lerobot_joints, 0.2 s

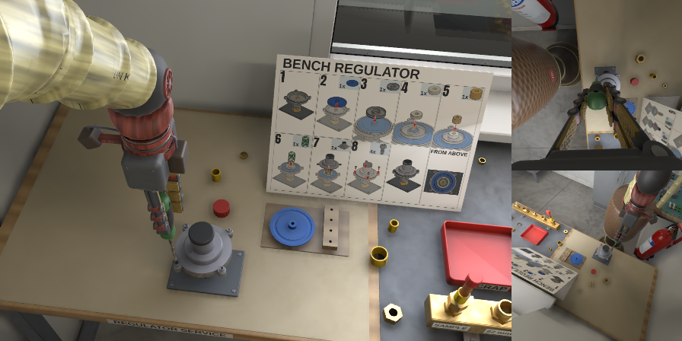R joints 2 -12 32 119 0 42 90, 405 -12 260, 0 0 -100, 100 -5 0, 30. Torso joints 253. Camera -37 -179 950, 61 4 -79, 7 -100 1
{"j1.pos": 2.1, "j2.pos": -12.4, "j3.pos": 31.7, "j4.pos": 118.8, "j5.pos": 0.4, "j6.pos": 41.6, "j7.pos": 90.2, "grip.pos": 23, "t1.pos": 253.3}

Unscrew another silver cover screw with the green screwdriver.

{"j1.pos": 2.2, "j2.pos": -12.5, "j3.pos": 31.9, "j4.pos": 118.9, "j5.pos": 0.2, "j6.pos": 41.1, "j7.pos": 58.4, "grip.pos": 16, "t1.pos": 253.3}
